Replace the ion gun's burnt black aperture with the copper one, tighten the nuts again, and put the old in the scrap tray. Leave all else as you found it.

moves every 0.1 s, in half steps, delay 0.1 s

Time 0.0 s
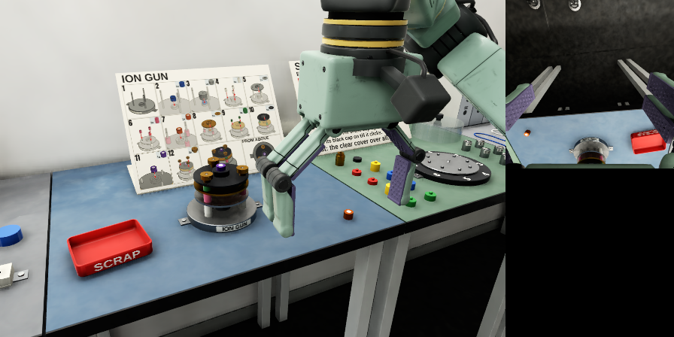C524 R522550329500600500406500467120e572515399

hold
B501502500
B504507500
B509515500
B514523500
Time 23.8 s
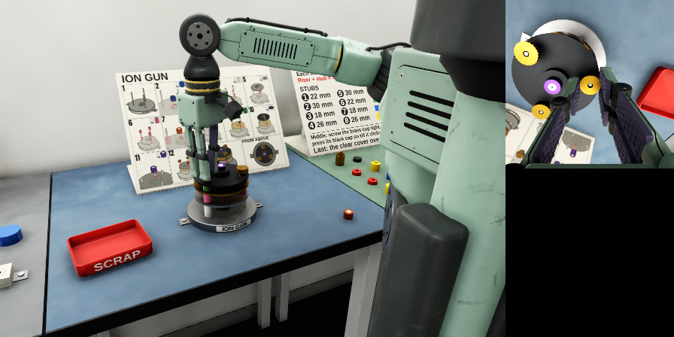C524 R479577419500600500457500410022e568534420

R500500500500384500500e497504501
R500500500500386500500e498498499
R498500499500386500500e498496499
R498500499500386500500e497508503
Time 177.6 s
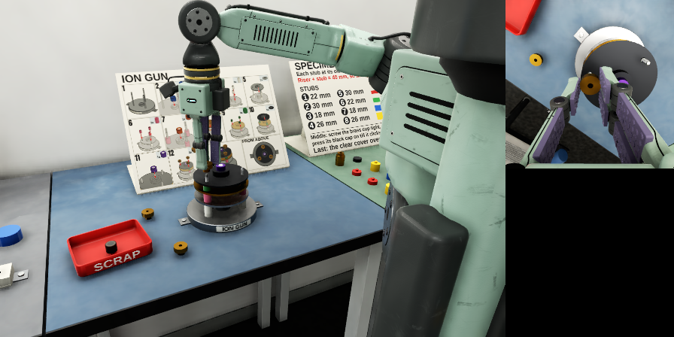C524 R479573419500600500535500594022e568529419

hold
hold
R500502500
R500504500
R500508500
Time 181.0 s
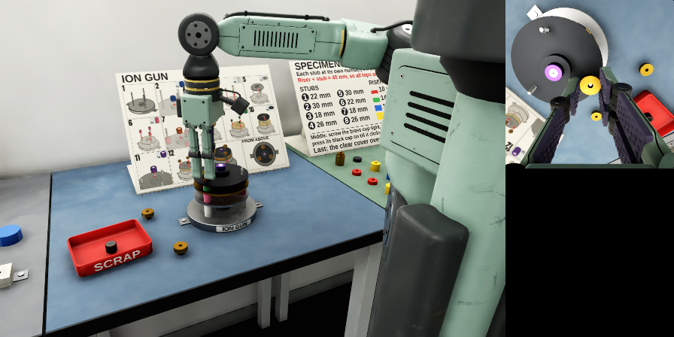C524 R479577419500600500455500411022e569524417

R500502500500614500500e503510503
R501502498500614500500
R500502500500612500500e502504501
R501502498500614500500e502502501
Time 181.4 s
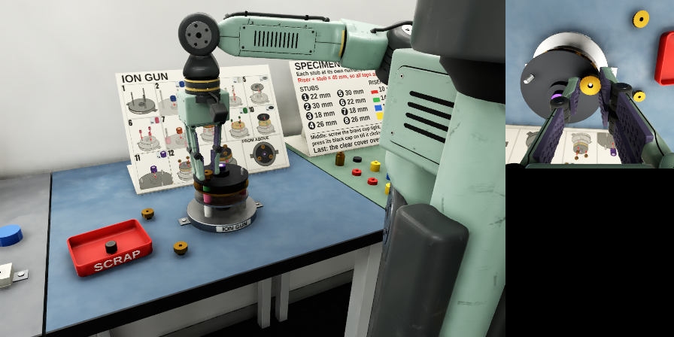C524 R479577419500600500404500473022e569524417

R500502500500614500500
R500502500500612500500e502500501
R500504500500612500500
R500504500500616500500e501508503
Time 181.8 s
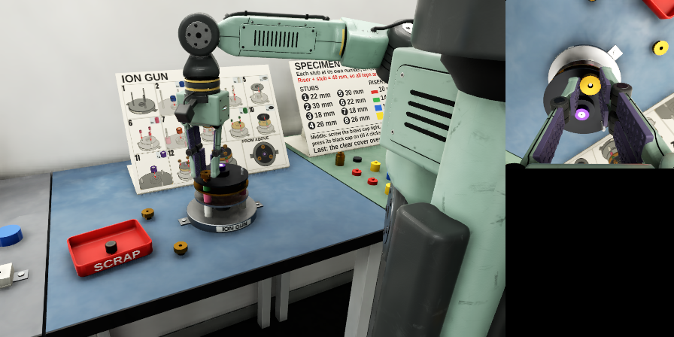C524 R479577419500600500415500553022e569523416

R500504500502608501510
R500504500500570500507
R500504500500526500500
hold
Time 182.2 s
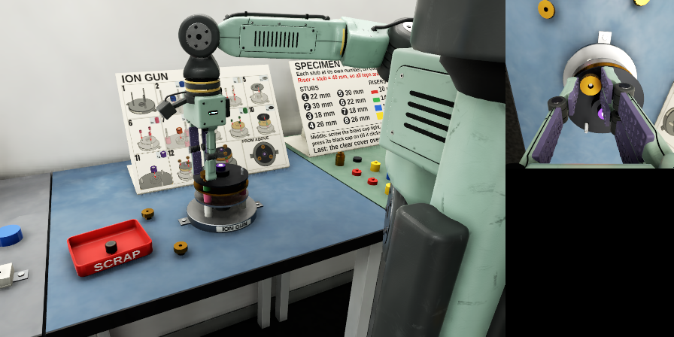C524 R479578418500600500453500588030e569523416

hold
R500498500
R500498500500500500500
hold
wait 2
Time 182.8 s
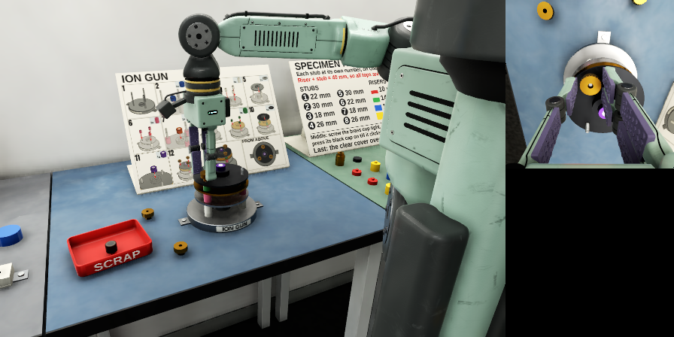C524 R479578418500600500453500588030e569522416

R500494500500454500500
R500486500500408500500
R499488502500388500500e492534514
R499492502500386500500e493532512
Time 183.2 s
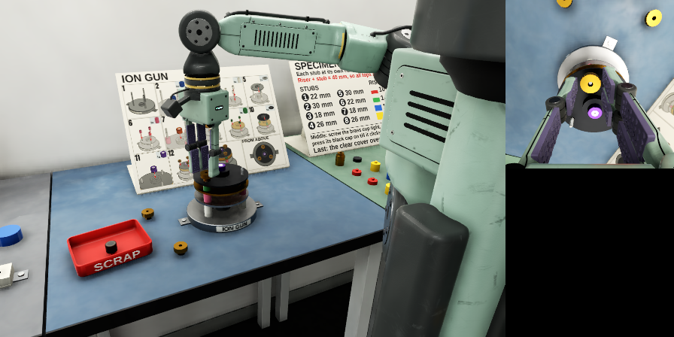C524 R479576418500600500420500560030e569526417

R500496500500386500500e493534512
R500500500500386500500e494526508
R500500500500384500500e497502501
R500500500501386498500e497502501
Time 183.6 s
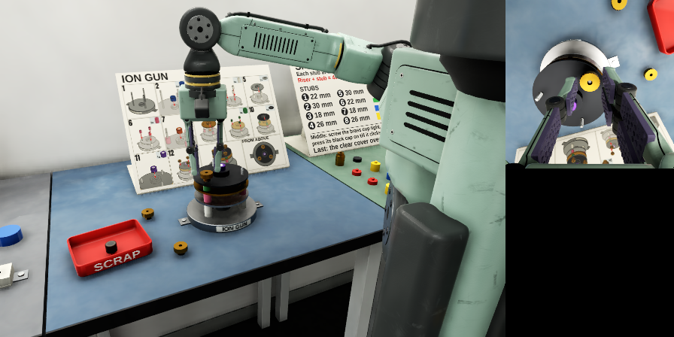C524 R479575419500600500404500472030e568532420

R499500502501386498500e499490497
R499502502500384500500e500500500
R500500500500384500500e499506502
R500500500500386500500e500500500
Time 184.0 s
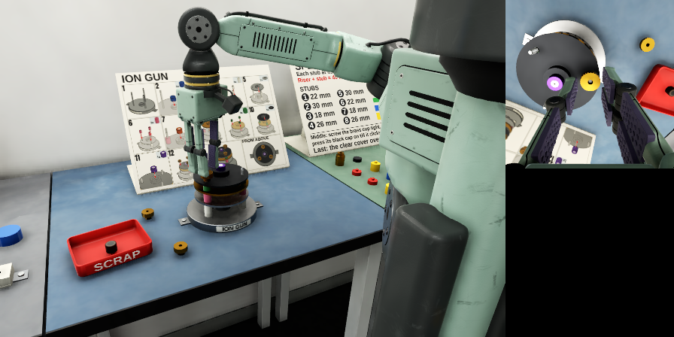C524 R479575419500600500457500410030e567532420

R500500500500386500500e500500500
R500498500500388500500e501494498
R498500499500384500500e500500500
R500500500500386500500e499506502
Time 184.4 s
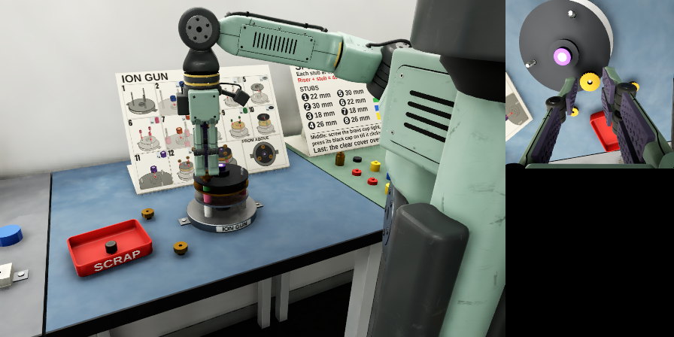C524 R479575419500600500538500408030e567532420

R500500500500388500500e500500500
R500500500500386500500e497502501
R500500500500388500500e501494498
R498500499500384500500e500500500
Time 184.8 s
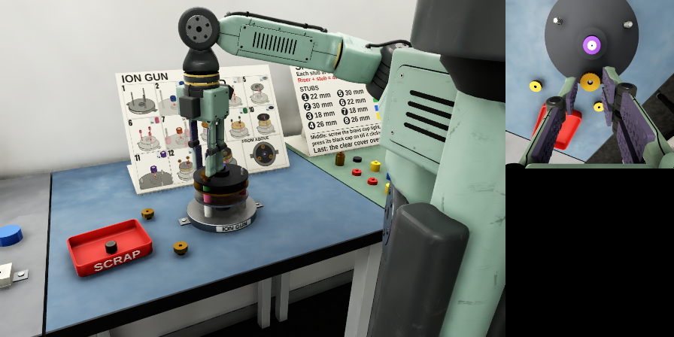C524 R479575419500600500594500465030e567532420

R500498500500384500500e497504501
R501500498500384500500e498498499
R501502498500384500500e499506502
R501504498500386500500e502502501
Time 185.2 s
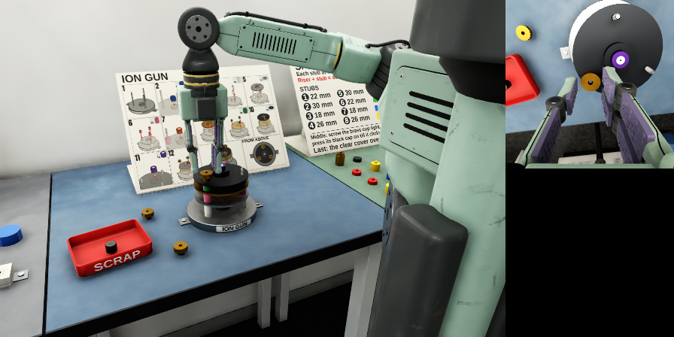C524 R479575419500600500593500538030e567532420

R500512500500388500500e502504501
R502514501500394500488e501512503
R500510500500430500500e498516504
R500504500
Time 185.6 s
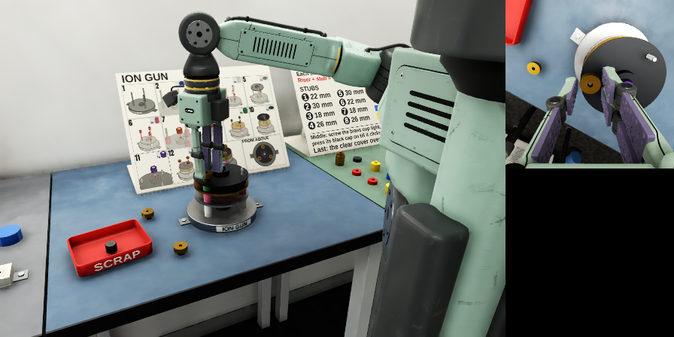C524 R479577419500600500537500593024e567535420

R500502500500494500500
hold
hold
hold
